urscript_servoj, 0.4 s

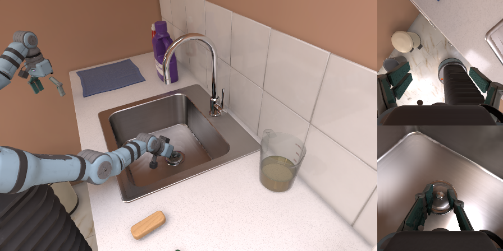R joints 39 8 34 3 -35 5, 604 -304 775, 61 -10 -79, -16 -99 0, 32. L joints 70 0 45 0 -115 0, 553 212 1031, 0 0 -100, 0 -100 0, 120. Torso joints 392. Camera -93 -702 1560, 71 32 -62, 36 -93 -7
servoj([0.6831, 0.1343, 0.5883, 0.0532, -0.6151, 0.0795]) # right
rq_move(187) # right
servoj([1.2229, -0.0003, 0.7828, 0.0000, -2.0070, 0.0010]) # left
rq_move(0) # left
set_torso([0.392])

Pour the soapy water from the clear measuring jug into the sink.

servoj([0.6304, 0.1435, 0.7805, 0.0586, -0.7557, 0.0873]) # right
rq_move(186) # right
servoj([1.2212, -0.0002, 0.7869, 0.0001, -2.0092, 0.0010]) # left
